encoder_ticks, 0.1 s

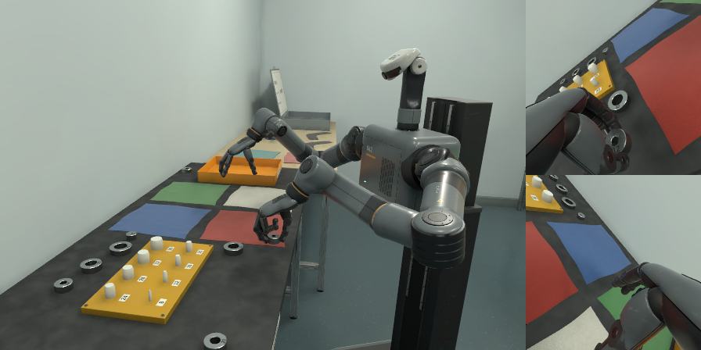R joints 8 58 11 132 54 -93 31, 503 -348 126, 0 0 -100, 100 0 0, 96, tips 17 -13 122, 29 106 124, 6 107 125, -18 107 121. L joints 50 66 -56 141 42 -78 69, 481 81 61, 1 0 -100, -96 26 -1, 28, tips 16 -20 124, 25 -66 125, 6 -63 124, -13 -41 58. Torso joints 566. Base. Camera 731 1030 523, -22 -94 -28, -98 22 2
2139,2706,2168,3546,2657,985,2403,96,17,-13,122,29,106,124,6,107,125,-18,107,121,2615,2802,1407,3649,2528,1159,2838,28,16,-20,124,25,-66,125,6,-63,124,-13,-41,58,566,0,0,2048

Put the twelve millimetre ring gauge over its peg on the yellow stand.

2140,2706,2166,3545,2656,985,2404,96,17,-13,122,29,106,124,6,107,125,-18,107,121,2655,2807,1446,3600,2605,1162,2795,13,19,-41,119,24,-55,122,6,-54,120,-13,-41,57,566,0,0,2048
